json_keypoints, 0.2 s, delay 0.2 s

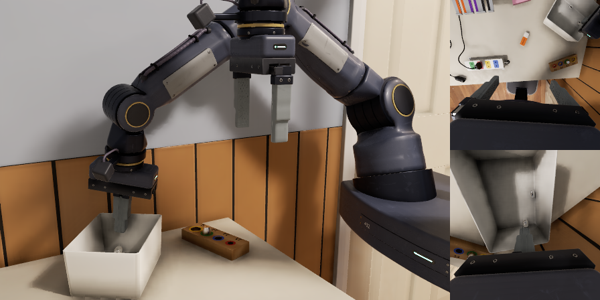R 620 -217 66, 8 -17 -98, 89 -42 15, 0. L 446 -1 274, 0 0 -100, 0 -100 0, 110. Camera 699 530 374, -35 -91 -23, -93 36 0
{"right": {"points": [609.5, -196.3, 184.0, 610.7, -213.0, 64.8, 628.6, -221.4, 67.8]}, "left": {"points": [446.2, -0.6, 394.3, 445.9, -65.5, 274.2, 445.9, 64.5, 274.3]}}

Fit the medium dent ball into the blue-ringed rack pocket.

{"right": {"points": [627.3, -202.5, 162.9, 607.9, -210.0, 42.9, 646.7, -226.0, 45.0]}, "left": {"points": [446.1, -0.5, 394.2, 446.0, -65.4, 274.2, 446.0, 64.6, 274.2]}}
